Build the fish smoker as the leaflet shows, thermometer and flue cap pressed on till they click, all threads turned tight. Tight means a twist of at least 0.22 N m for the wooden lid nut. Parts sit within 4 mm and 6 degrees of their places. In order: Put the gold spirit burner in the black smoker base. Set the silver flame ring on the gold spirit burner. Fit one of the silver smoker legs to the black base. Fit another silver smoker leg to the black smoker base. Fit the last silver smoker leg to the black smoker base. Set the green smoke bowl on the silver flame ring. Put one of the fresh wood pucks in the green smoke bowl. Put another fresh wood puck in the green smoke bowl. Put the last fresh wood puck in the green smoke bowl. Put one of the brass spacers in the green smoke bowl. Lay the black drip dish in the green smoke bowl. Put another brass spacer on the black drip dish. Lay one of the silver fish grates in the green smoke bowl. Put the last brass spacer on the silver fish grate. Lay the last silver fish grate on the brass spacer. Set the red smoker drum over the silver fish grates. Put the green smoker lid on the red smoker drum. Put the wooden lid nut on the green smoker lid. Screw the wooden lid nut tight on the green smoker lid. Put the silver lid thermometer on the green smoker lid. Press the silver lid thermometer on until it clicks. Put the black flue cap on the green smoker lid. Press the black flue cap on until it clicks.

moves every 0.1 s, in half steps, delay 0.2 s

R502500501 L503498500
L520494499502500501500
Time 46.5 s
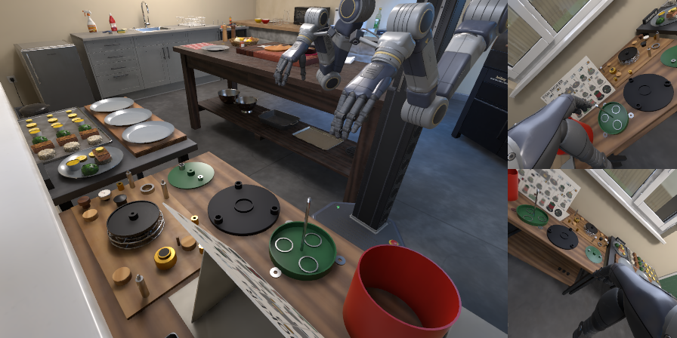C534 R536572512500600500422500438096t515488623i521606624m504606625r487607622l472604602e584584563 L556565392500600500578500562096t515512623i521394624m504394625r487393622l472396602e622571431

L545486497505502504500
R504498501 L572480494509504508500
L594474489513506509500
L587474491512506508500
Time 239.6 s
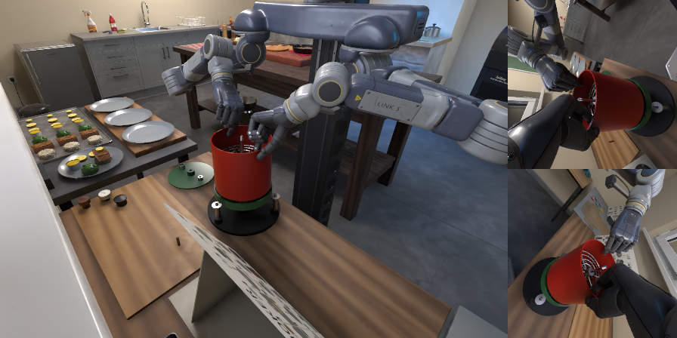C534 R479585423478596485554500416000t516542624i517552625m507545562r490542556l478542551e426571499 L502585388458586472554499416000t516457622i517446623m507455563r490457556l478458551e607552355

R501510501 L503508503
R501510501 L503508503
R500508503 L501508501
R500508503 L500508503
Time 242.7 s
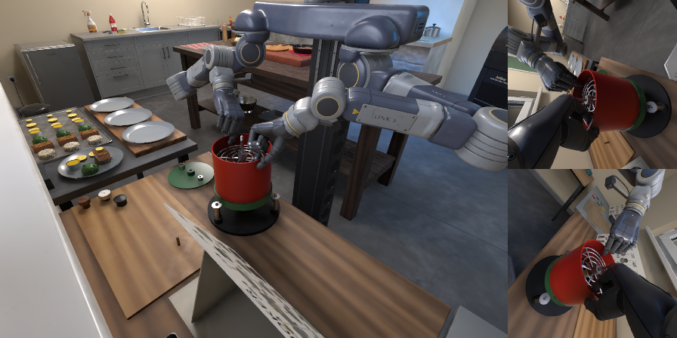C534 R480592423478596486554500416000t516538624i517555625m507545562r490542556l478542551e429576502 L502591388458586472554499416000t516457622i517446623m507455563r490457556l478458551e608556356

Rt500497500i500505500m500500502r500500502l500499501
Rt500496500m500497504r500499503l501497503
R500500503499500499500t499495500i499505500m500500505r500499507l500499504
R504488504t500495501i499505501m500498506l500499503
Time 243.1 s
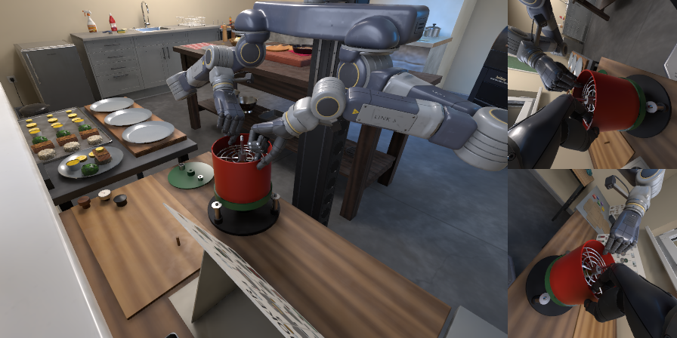C534 R480592423478596486554500416001t515536624i516559625m507545563r490542557l478541551e429576502 L502591388458586472554499416000t516457622i517446623m507455563r490457556l478458551e608556356

R507472507t500495501i499505501m500500507r500499504l500501504
R512460508i499503500r500500502l501499504
R512456508m500501503r500500502l501499504
R512454508m499501502r500500502
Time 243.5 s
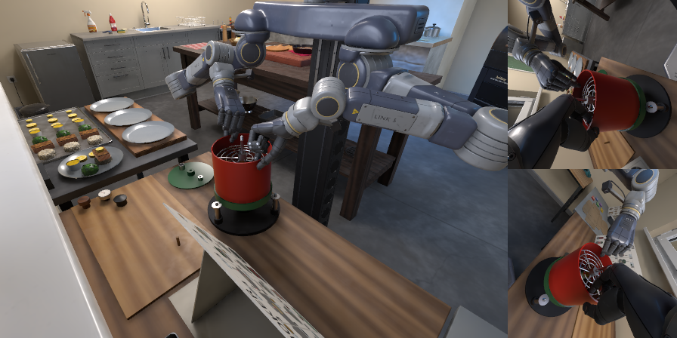C534 R481588424478596485554499416009t515530624i515565626m507543572r490540564l478540557e428574501 L502591388458586472554499416000t516457622i517446623m507455563r490457556l478458551e608556356

R512456508
R507472507m500500501
hold
hold
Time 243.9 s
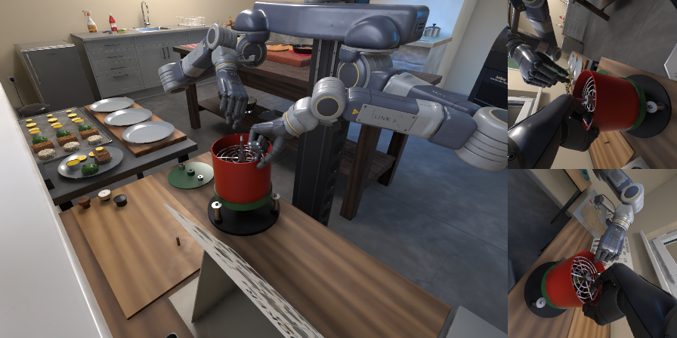C534 R483578425478596485554499416011t515529625i515566626m506544574r490540566l479539560e425567494 L502591388458586472554499416000t516457622i517446623m507455563r490457556l478458551e608556356

R501500501
hold
Rt500496500i500505501m499500503
Rt499485502i501517502m499501518
Rt500471501i504529501m498520540
Rt500466498i507531497m499550544
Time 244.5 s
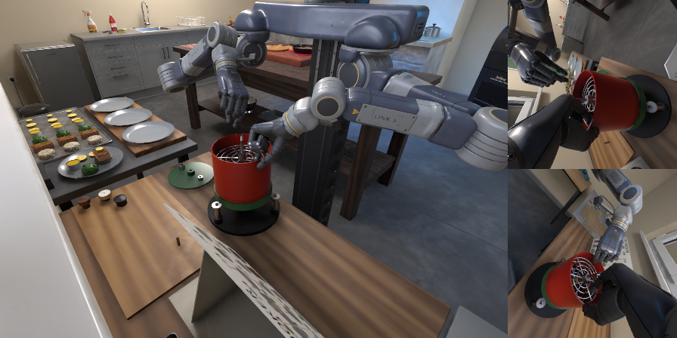C534 R483578425478596485554499416012t515528625i515567626m506543575r490540566l479539560e424566494 L502591388458586472554499416000t516457622i517446623m507455563r490457556l478458551e608556356

Rt501475497i506522496m501559529
Rt500487497i505510497m502538508
Rm502518500
Lt504476486i505525485
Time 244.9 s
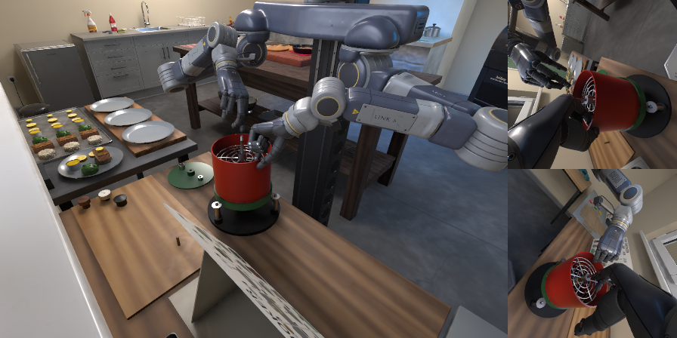C534 R483578425478596485554499416087t515493624i521601626m505588625r490540566l479539560e424566494 L502591388458586472554499416000t516457622i517446623m507455563r490457556l478458551e608556356

Rt500499500 Lt504476487
Rm500501500 Lt504477487i505524485
Lt504475487i505525486
Rt500502501i500498501m500499500 L501502501t504477489i505523488
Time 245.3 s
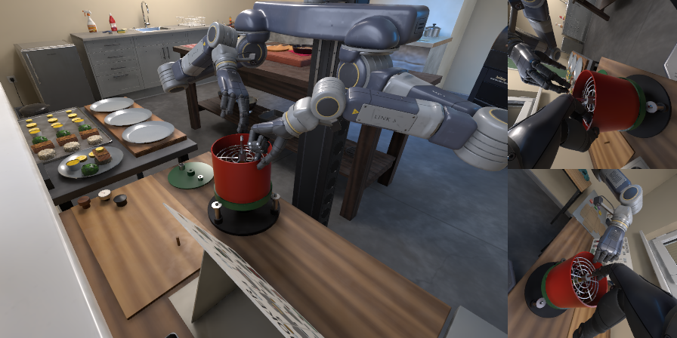C534 R483578425478596485554499416096t515488623i524606624m507606625r490540566l479539560e424566494 L502591388458586472554499416000t516458622i517447623m507455563r490457556l478458551e608556356

R487500507500502500500 Lt502489496i502511496
R472500515501504496500i500496501m500498500 Lt500501500i501500500
R457500522503506491500t500504501i500495501m500496500 L504494504500500500500t500502500i500499500
R441500527504508490500t500502500i500498500m500499500 L507484507t500499499i500501499
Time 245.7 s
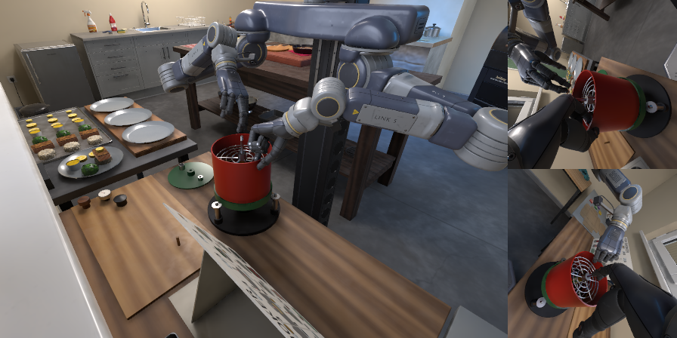C534 R482578426478596485554499416096t515489623i524605625m507605625r490540566l479539560e424566495 L502591388458586472554499416000t516458622i517446623m507455563r490457556l478458551e608556357

R437502531504510490500t500505501i500499500m500499500e524526576 L512472511500498500500t501500499i500500499
R438504530504510490500t500516503i500493502m500493501r500500498l500501498 L516464512503496500500t501503500i500497500
R443514528504510490500t500504500i500496500m500495500r500500501l500501500 L513456510508488500500t500510501i499491501m500500502r500501502l500500502
R447524527504510490500t500501499i500497500m500495500r500500501l500500501 L507452501514478497500t499510502m500501507r500502506l500501504
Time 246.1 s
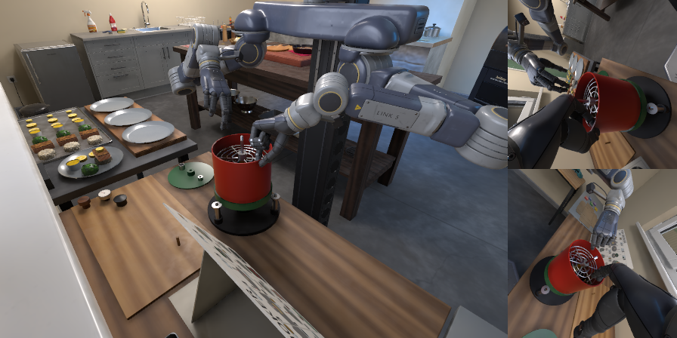C534 R470578431485598489548498412094t515493624i523601625m507603625r490540566l479539560e429573511 L503588389458586472554499416000t516460622i517445623m507455563r490457556l478458551e609555357

R451532522505510491500t500497499i500500499m500496500 L508460491518474495500i499495502m500501505r500501504e510470504
R458536518505510491500t500501500m500498500 L514474483521472495500t499504501i499497501m500501509r500501508l501502507
R465542516504510490500t500513501i500494501m500493500r500501498l500500498 L519484474521470495500t499502501m500500503r500500503l501501503
R468548516504510490500t500503500i500496500m500496500r499500500l501500500 L523488470520470497500i499500500m500500502r500500502
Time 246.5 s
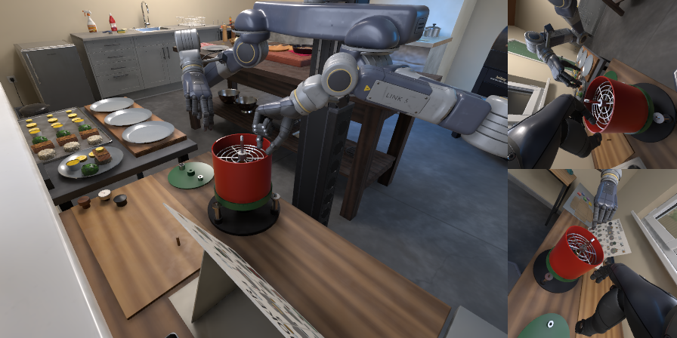C534 R458583437492599493541497409082t515499625i523596626m507596626r490540566l479539560e437581522 L506579390464590475566506425008t516470623i516436625m507456568r490459560l478459554e611549358

R469552515505510491500t500501499m500495499r500500501 L523492467520470497500m499500502r500500502l500500501
R469556515505510491500t500499499i500499499m500496500r500500501l500500501e537528522 L525494465520472497500t500499500i500501500l501501502
R469560515504510490500t500502499i500497499m500496500e540528519 L526496464520472497500m500500502
R472560515504510490500t500504500i500496500m500495500e540528513 L525496463518470495500
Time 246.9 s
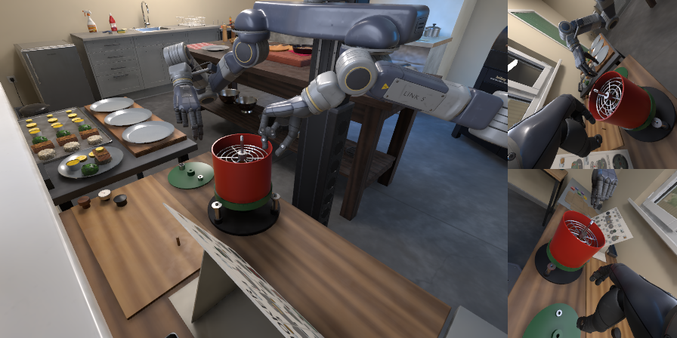C534 R451594440500600497534497406071t515504625i523591626m506590625r490540566l479539560e446589527 L510576383472594483581514444011t515472624i515435625m506457572r490459564l478460558e618550364

R472560515503510491500t500505500i500495500m500496500e537524508 L526498464520472494500
R469560515503510491500i500498500m500499500 L527498463520472494500i500501500
R469560515504508490500t501513499i500493500m500494499r500500498l500500498 L527498463520470497500t500496499i500504499e522492529
R471560513505508491500t500504500i500495500m500495500r500500499l501500500 L529498461520470497500t500499500i500501500
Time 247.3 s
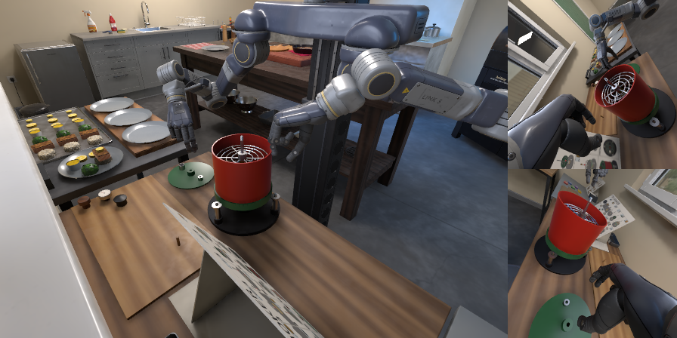C534 R444608444507600499526497404063t515508624i523587625m506584625r490540566l479539560e456595530 L516576375478597492592518466010t515471624i515435625m507457574r490460566l479461560e625551371

R471560513505510491500t500504500i500495500m500495500r500500501 L529500461518472495500
R471560513504510490500t500501500i500499500m500499500r500500501l500500501 L527500463518472495500
R473550513503508491500t500512498i500494499m500495499r500500499l500500499 L527498463521472495500
R482536510503506494500t500501500i500496500m500498500r500500499l500500499 L527498463521470495500e510484515
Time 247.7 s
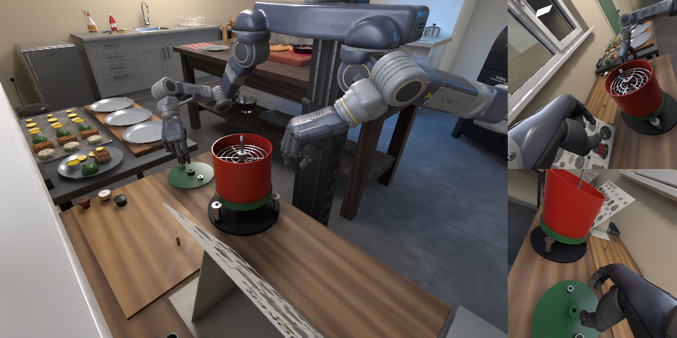C534 R437622447515599502519499402049t515515624i523581625m506579625r490540566l479539559e461599530 L522576366482598503598518490008t515470624i515436625m507457574r490460566l479461560e629550377

R490520507501504499500t500510499i500493500m500494500r500500499 L527500463518470495500e510480515
R497508503500502500500t500495501i500500501m500500501r500500501l500500501 L529500461518472495500e507480513
L529498461518472495500
L529500461518472495500
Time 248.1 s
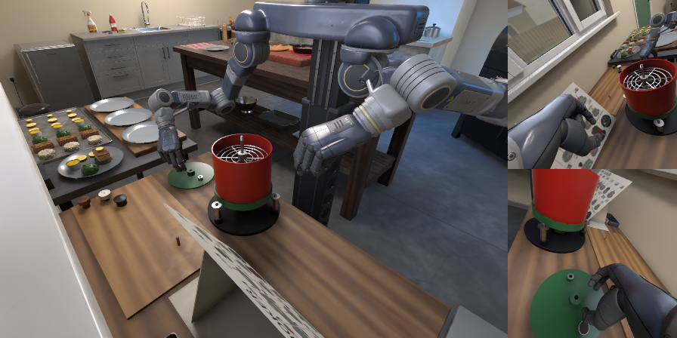C534 R433630449520598503514500401038t515522624i523575625m506575625r490540565l479539559e463601530 L528576358483598514598514516008t515470624i515436625m507457574r490460566l479461560e632548381

Rm500501500 L529500464520472497500
L529498464520470497500
L525498468515474495500t500497499i500503499
L519500477513482495500t501500500i499500500e501480499
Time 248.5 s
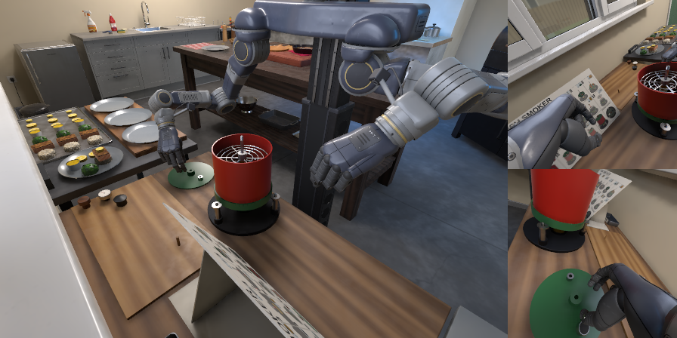C534 R433631449520598503514500401043t515517624i523576626m506576625r490540566l479539560e464600529 L534576349482595526592507538008t515470624i515436625m507457574r490460566l479461560e633545383

L511500488507490498500t500496499i500504499
L503498497t501489497i502510497m500500498r500500497l500500498
Lt500501501i500499501m500500499r500501500l500500499
Lm500500501r500500501l500500501
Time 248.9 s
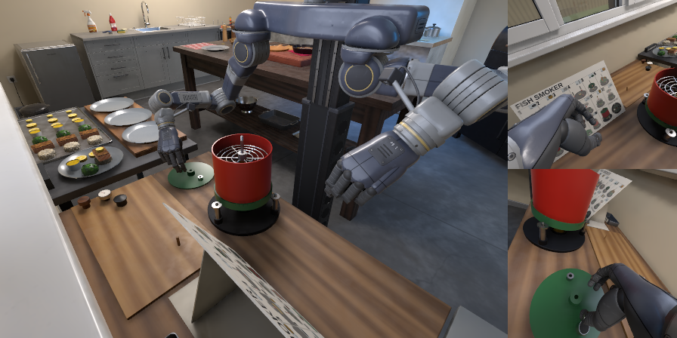C534 R433631449520598503514500401044t515517624i523576626m506576625r490540566l479539560e463601529 L538576344480593532586500552006t515468624i515438625m507457574r490460566l479461560e634542383

Li499494502l500500501
hold
Lt500501500
R503500500
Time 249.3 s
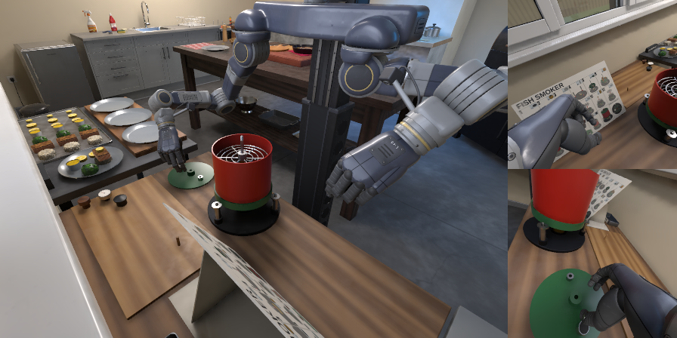C534 R433631449520598503514500401044t515517624i523576626m506576625r490540566l479539560e463601529 L538576344480593532586500552007t515469625i515437626m507457574r490460566l478461560e634542383

hold
hold
R516516507t500501500i500499500
R530534509e536516506
R526534508t500506499i500496499m500497499r500500499l500500499
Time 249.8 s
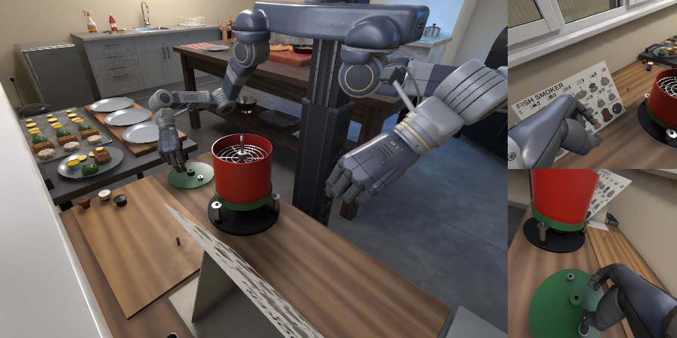C534 R434631449520598503514500401044t515517624i523576626m506576625r490540566l479539560e463601529 L538576344480593532586500552007t515469625i515437626m507457574r490460566l478461560e634542383

R513528504t500503500i500496500m500497500r499500500l501500500
R506520503t500504500i500495500m500495500r499500500
R503512503t500503500i500495500m500496500r500500501
Ri500494499m500496500r501500500
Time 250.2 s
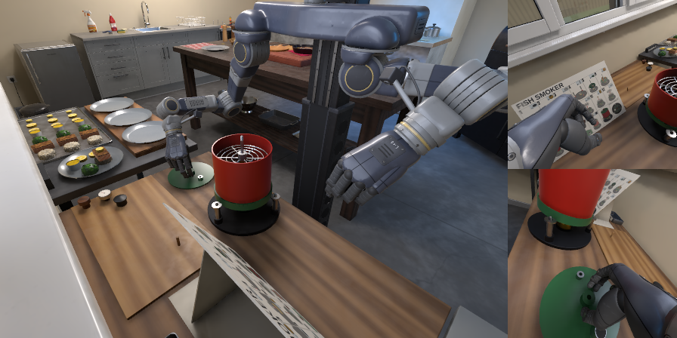C534 R438638449520598503514500401036t515521624i523572626m506573625r490540566l479539560e470604530 L538576344480593532586501552007t515469625i515437626m507457574r490460566l478461560e634542383

Rt499503500i500495500m500496501
Rt499503500i500496500
Rt500503500i500496500m500496500
Rt500498500i500495500m500496500
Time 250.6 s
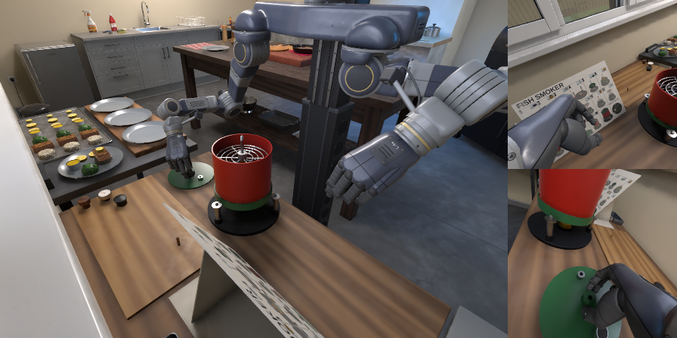C534 R439639449520598502514499401028t515524624i523566625m507570625r490540566l479539560e471604530 L538576343480593532586500552007t515469625i515437626m507457574r490460566l478461560e634542383

Rm500496500
R499504504i500501500m500496501
hold
Rm500496501
Rm499496500
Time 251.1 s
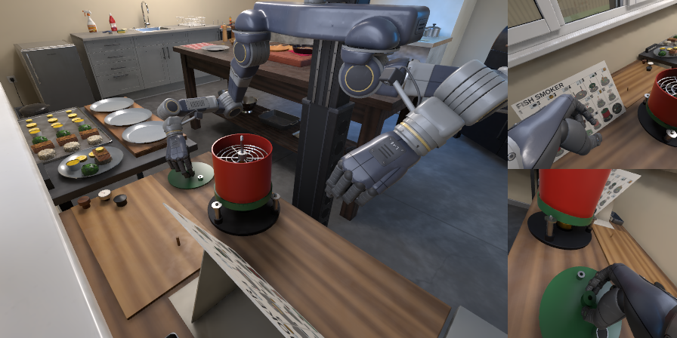C534 R439639449520598502514499401026t515523624i523563626m507565625r490540566l479539560e471604530 L538576343480593532586500552007t515469625i515437626m507457574r490460566l478461560e634542383

Rm499496500
Rm500496500
Rt501505500i500498500m500499500
Rt501512498i500494499m500497499r500500498l500500498
Rt502519495i499491497m499494497r500500497l500500497
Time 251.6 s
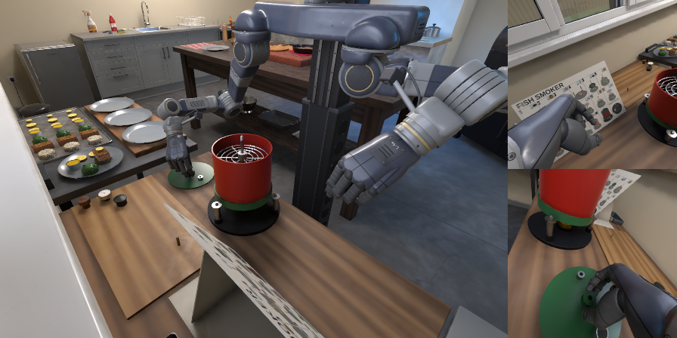C534 R438639449520598502514499401024t515523624i523564625m506561625r490540566l479539560e471604530 L538576343480593532586500552007t515469625i515437626m507457574r490460566l478461560e634542383

Rt502519495i499492497m499492497
Rt502519495i498490497m499491497r500500497l501500497
R500500503r500500497
R500486503501502499500l501501498
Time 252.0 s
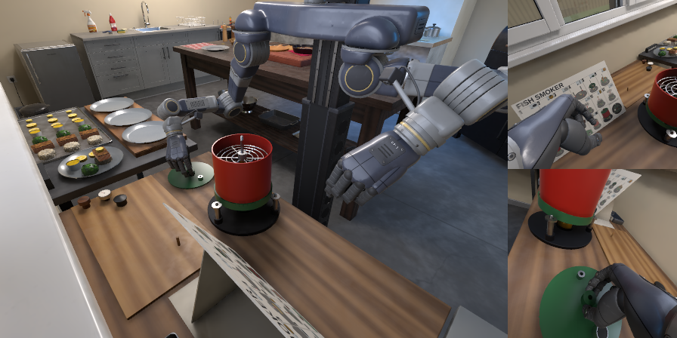C534 R438639449520598502514499401019t515527624i524561625m506560624r491540563l479539557e471604530 L538576344480593532586500552007t515469625i515437626m507457574r490460566l478461560e634542383

R500464503r499500497l500500498
R504434498501502499500
R508410494t501515496i499492497m500493497r500501497l500500498
R515400490500502500500t502517495i499491497m500492497l500501498e452470504
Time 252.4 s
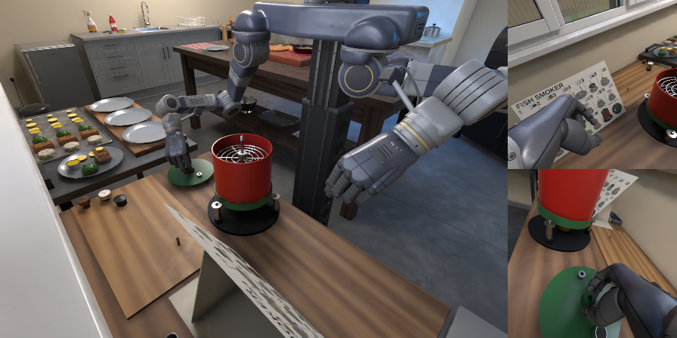C534 R438634450521598503513500401019t515527624i523561625m505560624r490540560l479539554e470604530 L538576344480593532586500552007t515469625i515437626m507457574r490460566l478461560e634542383

R517398488500502500500t502519495i499490497r500501498e446466501
R515398487500502500500r499501499l500501499e442462497
R515398487500504500500m500492496r499501499l500501499e438458493
R517398488e436452489
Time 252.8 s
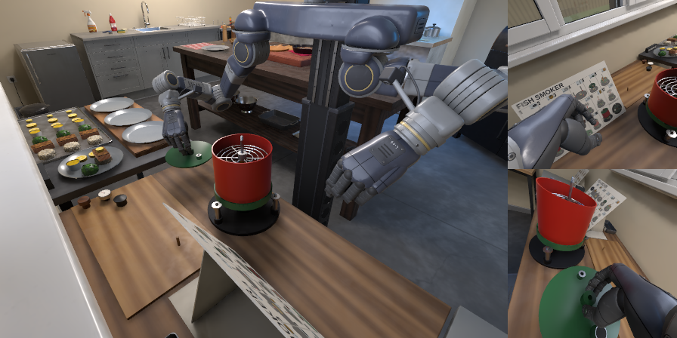C534 R441612447521598503512501401019t515527624i524561625m506560625r490541557l479540552e460598531 L538576344480593532586500552007t515469625i515437626m507457574r490460566l478461560e634542383

R518398487499502499500e435446485
R518398487499504499500r500502499l500501500e436440480
R519400485e437434476
R529406475500502500500e438432466
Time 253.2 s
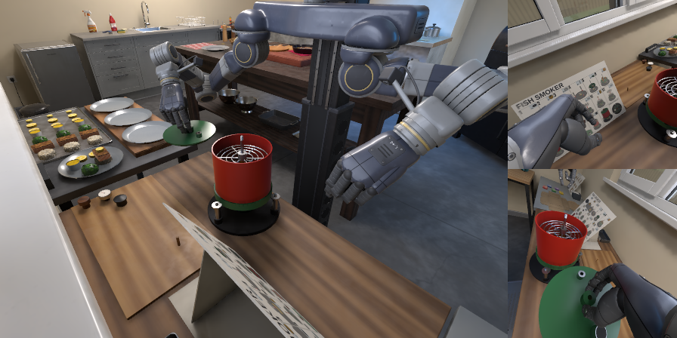C534 R445589444521598502509500400019t515527624i524561625m506560625r490542556l478541551e445587529 L538576344480593532586500552007t515469625i515437626m507457574r490460566l478461560e634542383

R543418464500504500500e444432455
R558438453e452440446
R571460443499504499500e460448434
R576480437e467458427
